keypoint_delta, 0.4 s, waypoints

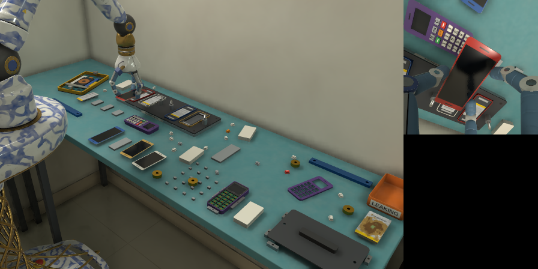R -257 614 1335, 0 100 -1, -76 0 64, 66, tips 0 -43 147, 34 20 146, -34 20 147. Base. Camera 1516, 1 51 86, 100 -2 0

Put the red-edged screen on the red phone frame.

R506514637490501511515500493t500505499i500498500m500498500 B500500500
